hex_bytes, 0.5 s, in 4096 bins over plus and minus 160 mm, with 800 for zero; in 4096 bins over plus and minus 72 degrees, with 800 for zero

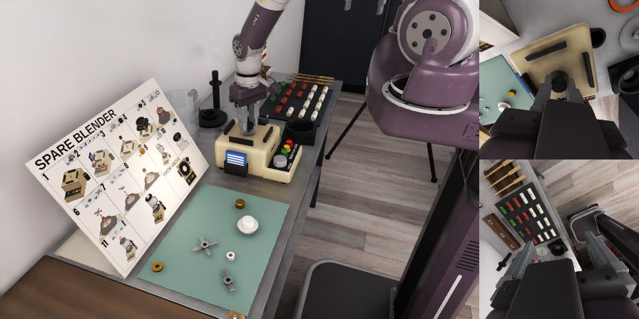R 398 262 1196, 0 100 1, 82 0 -58, 94. L 21 500 873, 1 100 -1, 78 0 62, 29. Base. Camera 632, 0 58 81, 100 1 0

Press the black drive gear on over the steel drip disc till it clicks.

8018047FF8008008000007FB808855800800800FF9800800800
